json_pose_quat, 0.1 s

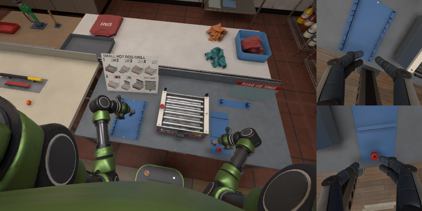R 359 -340 94, 1 -5 -100, -2 -100 5, 46, tips 0 -32 145, 12 31 146, -12 31 147. L 414 259 212, 14 0 -99, 34 -94 5, 27, tips 0 22 146, 12 -21 147, -12 -21 147. Base. Camera 96 10 1016, 46 8 -88, 17 -99 0
{"right": {"position": [0.359, -0.340, 0.094], "rotation": [0.025, 1.000, -0.007, 0.006], "gripper": 0.046, "thumb": [0.000, -0.032, 0.145], "index": [0.012, 0.031, 0.146], "middle": [-0.012, 0.031, 0.147]}, "left": {"position": [0.414, 0.259, 0.212], "rotation": [0.012, 0.982, 0.174, 0.068], "gripper": 0.027, "thumb": [0.000, 0.022, 0.146], "index": [0.012, -0.021, 0.147], "middle": [-0.012, -0.021, 0.147]}, "base": [0.000, 0.000, 0.000]}

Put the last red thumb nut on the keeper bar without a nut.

{"right": {"position": [0.351, -0.359, 0.057], "rotation": [0.003, 1.000, 0.001, 0.001]}, "left": {"gripper": 0.026, "thumb": [0.000, 0.023, 0.146], "index": [0.012, -0.021, 0.146]}}
